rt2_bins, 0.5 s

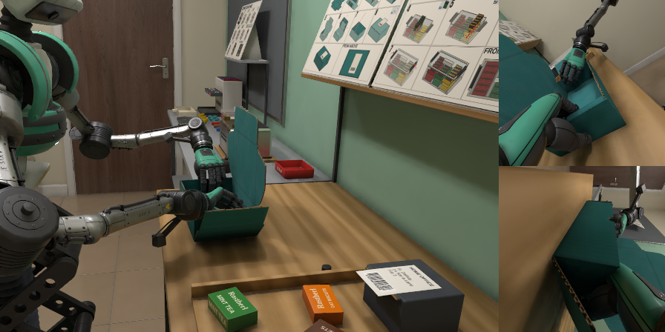R 524 -109 32, 83 5 -56, 1 100 10, 0, tips 12 41 122, 18 52 125, 4 54 125, -13 55 122, -30 50 109. L 479 117 34, 0 -27 -96, -13 95 -27, 6, tips 13 -31 127, 21 -52 123, 4 -53 123, -12 -55 121, -27 -58 109. Base. Camera 313 -1041 459, 24 93 -28, 97 -24 3

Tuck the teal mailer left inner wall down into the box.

0 128 128 128 128 128 128 255 128 128 128 128 128 128 128 128 128 128 128 128 128 128 128 128 127 125 175 130 127 255 129 125 127 128 120 131 128 120 133 127 122 132 126 123 130 128 128 128
